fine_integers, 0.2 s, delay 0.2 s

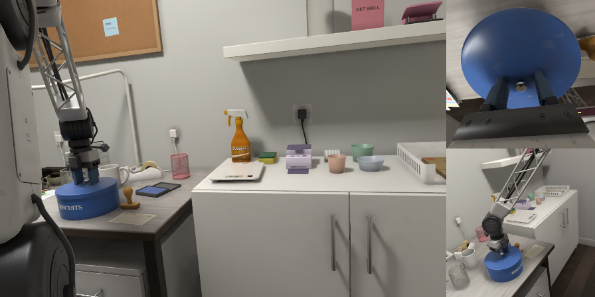R 701 433 104, 0 0 -100, 0 -100 0, 50. Camera -171 -313 375, 94 27 -19, 26 -96 -8
70107,43286,10378,-31413,0,-13,5011

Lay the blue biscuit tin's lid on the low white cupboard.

70104,43275,10397,-31414,13,-1,1011
